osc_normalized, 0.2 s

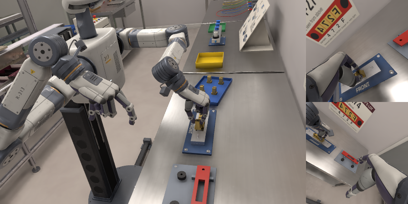R 335 -453 257, 0 0 -100, 100 0 0, 96, tips 15 -12 123, 24 105 124, 6 106 125, -10 40 66, -21 39 60. L 523 -195 70, 0 1 -100, -100 0 0, 6, tips 15 -29 124, 16 -55 125, 7 -45 63, -10 -42 56, -22 -42 51. Base. Camera 639 -942 612, -30 81 -51, 95 27 -14

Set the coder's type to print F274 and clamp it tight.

[0.000, 0.000, 0.000, 0.000, 0.000, 0.000, -1.00, 0.000, 0.000, 0.000, 0.000, 0.000, 0.000, 0.000, 0.000, 0.000, 0.000, 0.000, 0.000, 0.000, 0.000, 0.000, 0.001, -0.002, -0.007, 0.000, 0.000, 0.000, 1.00, 0.000, 0.000, 0.000, 0.000, 0.000, 0.000, 0.000, 0.000, 0.000, 0.000, 0.000, 0.000, 0.000, 0.000, 0.000, 0.000, 0.000, 0.000]
